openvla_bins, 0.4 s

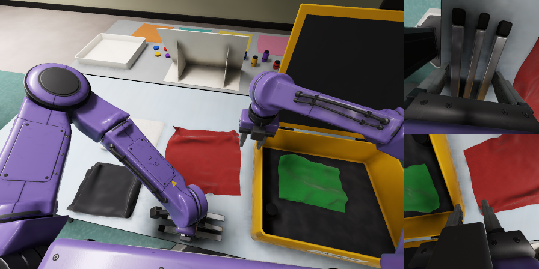R 152 25 563, 1 58 82, -98 -15 11, 42. L -34 280 573, 0 58 81, 19 -80 57, 90. Base. Head 6 54. Camera 644, 0 -58 -81

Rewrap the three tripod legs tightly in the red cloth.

128 128 128 128 128 128 114 128 128 128 128 128 128 203 128 128 128 128 128
